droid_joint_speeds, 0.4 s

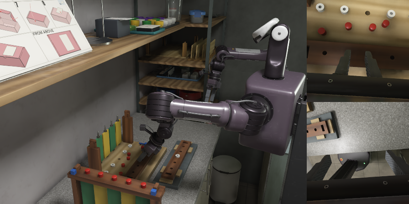R joints 143 74 -137 107 -79 27 116, 440 -344 232, 5 29 -95, 11 -95 -29, 110. L joints 102 36 -125 107 -54 -34 -11, 557 183 80, 56 12 -82, 21 -98 0, 28. Torso joints 839. Base. Camera -130 1121 828, 51 -78 -37, -84 -55 0

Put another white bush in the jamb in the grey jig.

[0.00, 0.00, 0.00, 0.00, -0.01, 0.00, 0.00, 0.00, -0.13, 0.31, 0.08, -0.47, 0.31, 0.18, -0.67, 0.74, -0.002, 0.000, 0.000, 0.000]
